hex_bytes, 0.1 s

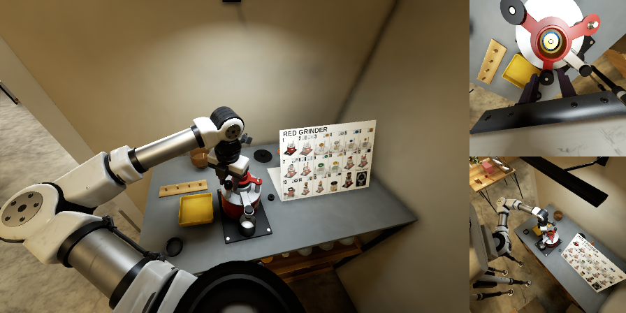R -19 435 329, 0 100 -1, 89 -1 -46, 37. Base. Head 4 44. Camera 629, 0 69 72, 100 0 0

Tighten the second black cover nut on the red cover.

8007FA7FE7FF8025A0A8F800800800800800
